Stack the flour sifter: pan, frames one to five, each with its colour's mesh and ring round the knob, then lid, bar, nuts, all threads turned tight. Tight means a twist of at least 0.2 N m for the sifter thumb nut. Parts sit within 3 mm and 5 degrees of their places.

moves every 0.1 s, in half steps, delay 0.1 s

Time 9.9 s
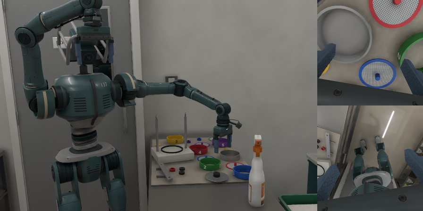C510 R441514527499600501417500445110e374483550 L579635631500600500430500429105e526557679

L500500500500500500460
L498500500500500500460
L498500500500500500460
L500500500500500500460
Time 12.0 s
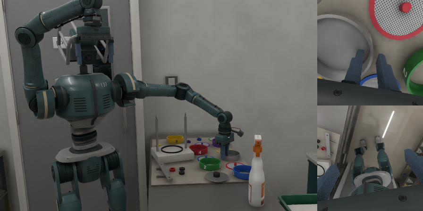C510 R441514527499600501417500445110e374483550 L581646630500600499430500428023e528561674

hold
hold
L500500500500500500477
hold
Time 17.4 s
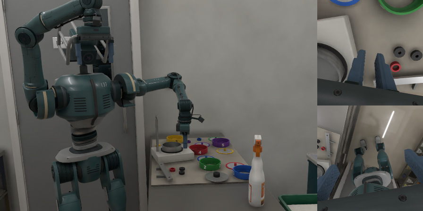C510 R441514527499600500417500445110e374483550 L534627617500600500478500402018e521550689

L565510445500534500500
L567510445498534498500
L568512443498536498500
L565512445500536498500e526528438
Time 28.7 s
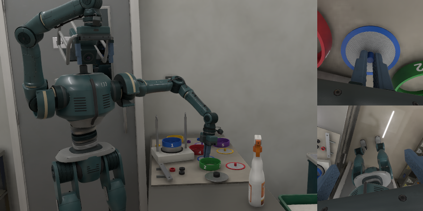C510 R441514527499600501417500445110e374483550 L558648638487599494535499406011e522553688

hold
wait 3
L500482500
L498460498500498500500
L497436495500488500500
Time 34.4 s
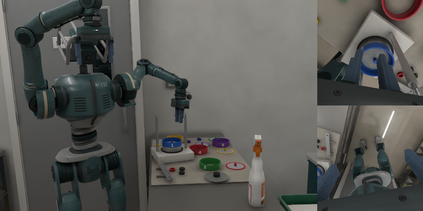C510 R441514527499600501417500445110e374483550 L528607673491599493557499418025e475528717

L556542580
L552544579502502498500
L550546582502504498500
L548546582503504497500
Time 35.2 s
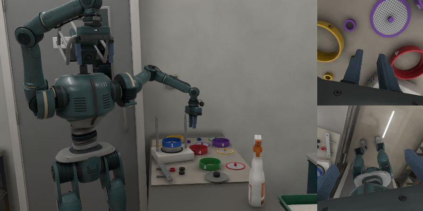C510 R441514527499600501417500445110e374483550 L548625706493600495553499415025e485540717

L546544580502502498518
L542546572503502497500
L535544557
L521534533
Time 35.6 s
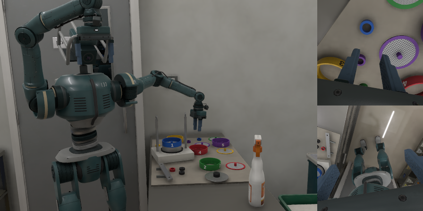C510 R441514527499600501417500445110e374483550 L558635724494600496551499414043e495549713

L509522514
L503510505
hold
hold
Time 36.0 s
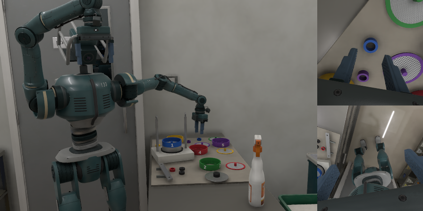C510 R441514527499600501417500445110e374483550 L559638726494600496551500414043e497551712

hold
L498518500
L498536500
L500544500
L502542500
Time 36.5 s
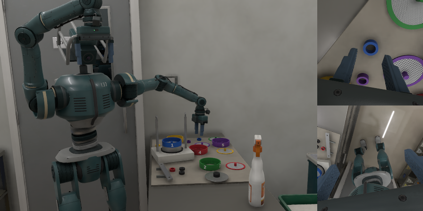C510 R441514527499600501417500445110e374483550 L559643726494600496551500414043e498554711

L500530500
L500518500
hold
L500502498
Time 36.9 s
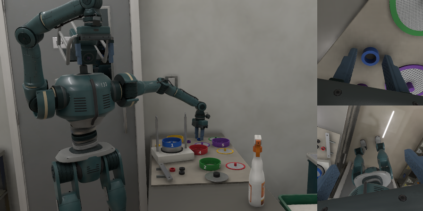C510 R441514527499600501417500445110e374483550 L559649726494600496551500414043e500557710

hold
L500500500500502500481
hold
L500500500500500500500
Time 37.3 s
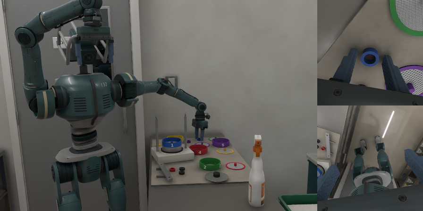C510 R441514527499600501417500445110e374483550 L559649726494600496551500414037e500557710

hold
hold
hold
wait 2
L497482497
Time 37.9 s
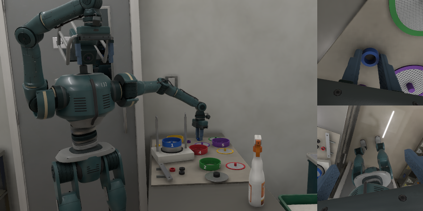C510 R441514527499600501417500445110e374483550 L559649726494600496551500414027e500557710

L494460490
L480444469
L469436444500502500500e449446526
L462438430
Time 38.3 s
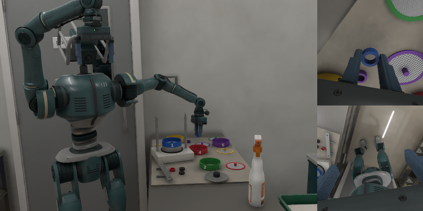C510 R441514527499600500417500445110e374483550 L555639719495600497550500414027e493548714

L460444422498502502500
L461450418498504502500
L463452416
L463450414500502500500
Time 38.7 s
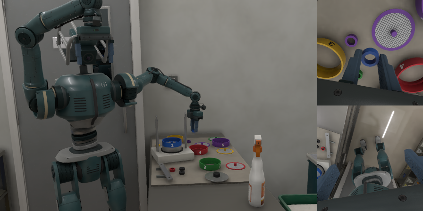C510 R441514527499600500417500445110e374483550 L546625700495600497548500412027e484538717

L461450416500504502500
L459450417e477478503
L457448423498502502500
L453448426
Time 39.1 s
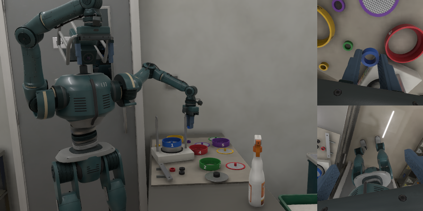C510 R441514527499600500417500445110e374483550 L537614683494600497547500411027e479532717

L444448430
L439452433
L435462433500498500500
L432482428e490492500
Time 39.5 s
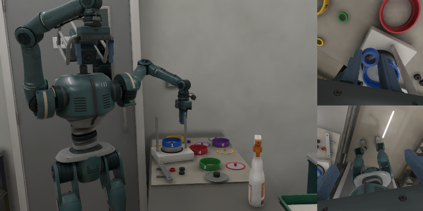C510 R441514527499600500417500445110e374483550 L526605670495600497547500412027e474526717

L437504425498496502500
L450532428498496502500
L461558434500496502500
L475570445500496500500
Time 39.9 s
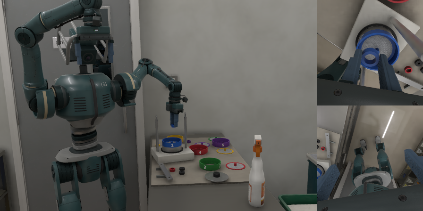C510 R441514527499600500417500445110e374483550 L514611654494600497549500413027e481527715

L486566460498496500500
L492546480e537520488
L495528493
L498512498
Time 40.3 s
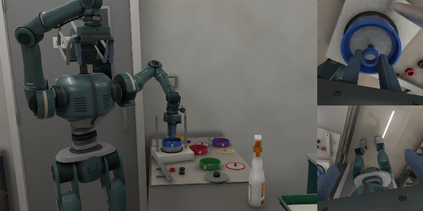C510 R441514527499600501417500445110e374483550 L512622649494600496551499414027e491530712

hold
L502500500
hold
hold
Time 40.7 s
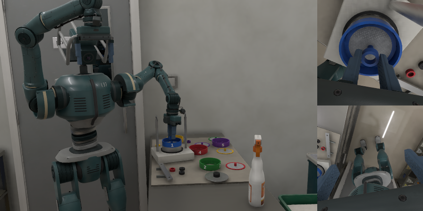C510 R441514527499600501417500445110e374483550 L512622649494600496551499414027e491530712

hold
L500504500
L500510500
L500516500
L500520500
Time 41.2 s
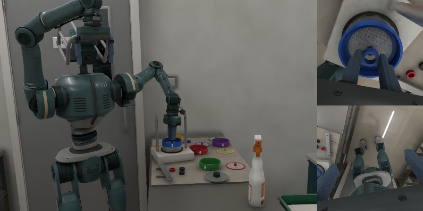C510 R441514527499600501417500445110e374483550 L512625649494600496551499414027e492531711

L500522500
L500522500
L500514500
L500508500500500500514
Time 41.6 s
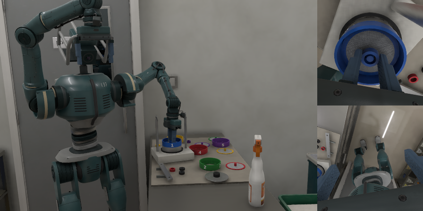C510 R441514527499600501417500445110e374483550 L512629649494600496551499414027e495532710

hold
hold
hold
hold
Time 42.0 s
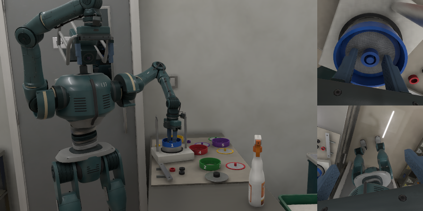C510 R441514527499600501417500445110e374483550 L512629649494600496551499414041e495532710

hold
L499476504
L500454500500502500500
L517448469500514500500
L539458435500526502482e557536475
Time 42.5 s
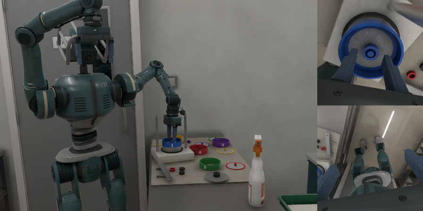C510 R440514528500600500417500445110e374483550 L514620645494600496545499411041e493531710

L559484419499538504500e587556456
L571508419499546504500e594560443
L580526435499550504500
L588536454500552502500
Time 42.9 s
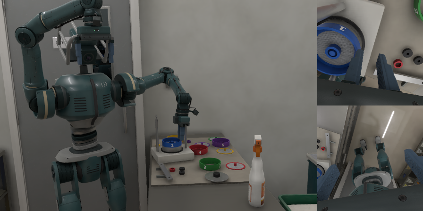C510 R441514527499600500417500445110e374483550 L530622629490599499512500401023e512543699

L593540469500552502500
L597540478500552502500
L600538481500552502500
L598538482502550502500
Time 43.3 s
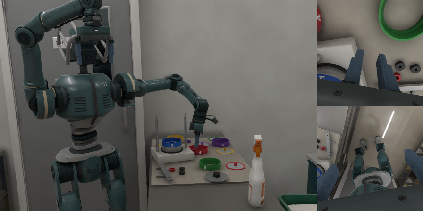C510 R441514527499600500417500445110e374483550 L551630624488599503473499404023e523552687

L587538486502544500500
L572536487500538500500
L547530492500524500500
L523522499500512498500
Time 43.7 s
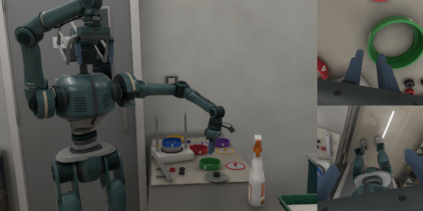C510 R441514527499600501417500445110e374483550 L563637621487599506453499412023e528560676

hold
hold
L500500500
hold
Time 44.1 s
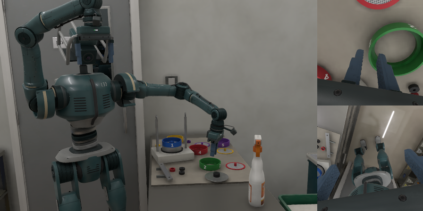C510 R441514527499600501417500445110e374483550 L564638621488599506451500413023e528561675

L500502500
L500514500
L502526500
L502532500
L500532502
